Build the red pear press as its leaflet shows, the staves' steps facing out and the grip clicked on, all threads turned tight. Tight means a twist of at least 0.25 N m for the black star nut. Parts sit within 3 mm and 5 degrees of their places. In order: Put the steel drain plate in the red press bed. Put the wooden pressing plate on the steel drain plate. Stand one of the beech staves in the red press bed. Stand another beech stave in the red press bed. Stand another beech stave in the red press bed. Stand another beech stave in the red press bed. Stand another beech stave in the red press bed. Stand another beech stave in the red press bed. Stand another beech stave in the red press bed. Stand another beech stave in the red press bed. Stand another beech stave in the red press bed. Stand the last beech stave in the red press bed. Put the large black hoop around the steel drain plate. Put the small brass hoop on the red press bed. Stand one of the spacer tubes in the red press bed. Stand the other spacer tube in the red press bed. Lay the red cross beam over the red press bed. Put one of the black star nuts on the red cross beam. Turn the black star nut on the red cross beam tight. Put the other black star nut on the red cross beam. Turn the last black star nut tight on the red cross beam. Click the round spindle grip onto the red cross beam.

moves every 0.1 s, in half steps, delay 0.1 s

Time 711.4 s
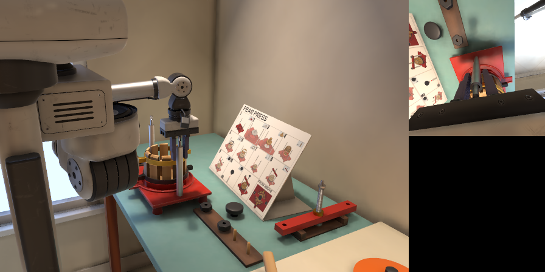C519 R482607496500600500412500453034e399556460

hold
hold
hold
R500466500
R500428500500500500508
R506398498
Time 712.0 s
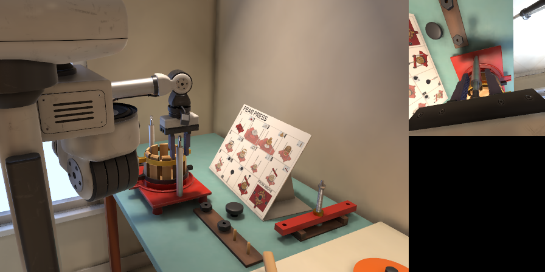C519 R482603496500600501412500453036e399555460

R517394495
R554422485
R590460474
R620492468499502498500
R631510464
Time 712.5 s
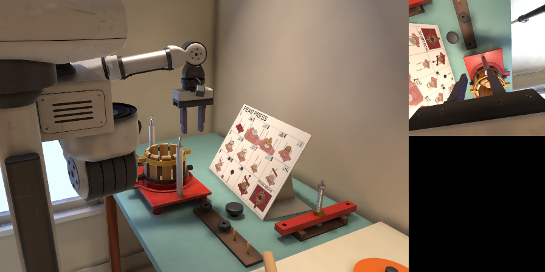C519 R499584491500600500412500453044e413542466

R635518463
R635520463
R635522463
R635524463
R635526463
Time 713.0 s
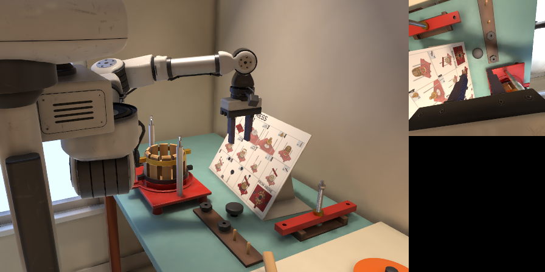C519 R530589482499600500411500454044e438541475

R635530461
R633532464
R631534464501502498500
R631538464
R627540465
